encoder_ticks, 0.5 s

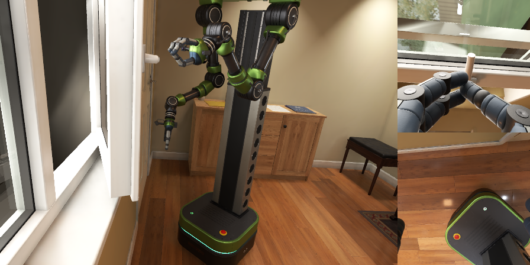R joints 14 -21 92 46 -53 96, 353 -221 804, 8 0 -100, -69 -72 -6, 126, tips 0 -75 146, 12 74 147, -12 74 147. L joints -6 20 117 -3 -89 3, 726 168 1337, 100 -3 -5, -5 0 -100, 0, tips 0 5 144, 12 -4 146, -12 -4 146. Torso joints 792. Camera 1334 778 1360, -75 -58 -32, -64 76 10
2208,1807,3093,2569,1442,3138,126,0,-75,146,12,74,147,-12,74,147,1978,2277,3375,2011,1031,2081,0,0,5,144,12,-4,146,-12,-4,146,792

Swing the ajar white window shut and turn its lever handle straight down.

2208,1807,3093,2569,1442,3138,126,0,-75,146,12,74,147,-12,74,147,1996,2397,3172,2013,1141,2081,0,0,3,144,12,-2,145,-12,-2,145,792
